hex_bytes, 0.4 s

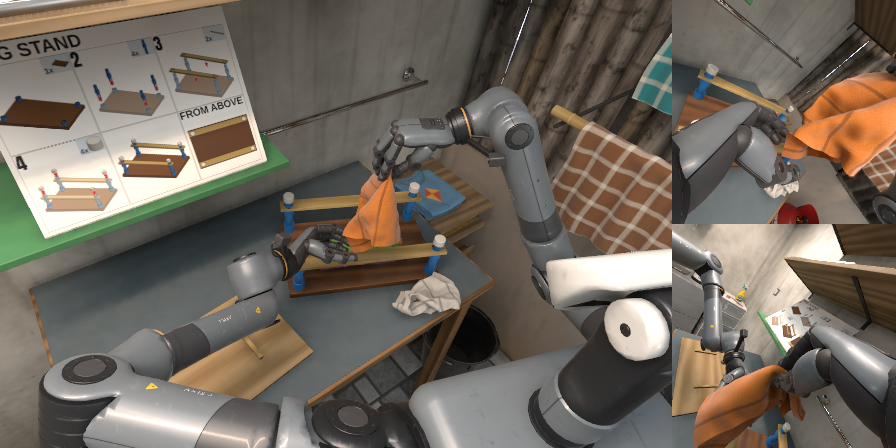R 124 505 635, -47 88 -3, -88 -48 -6, 0, tips 16 37 124, 24 50 125, 6 52 126, -13 48 121. L 72 688 612, 98 20 4, 8 -18 -98, 44, tips 17 -17 123, 26 -77 124, 6 -77 124, -15 -77 121. Base. Camera 1730, 5 71 70, 100 -7 0

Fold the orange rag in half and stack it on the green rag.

800800800800800800FFF80080080080080080080080080080080080080F80883A7DE7FB80089A800800800800800800800800800800800800800800800
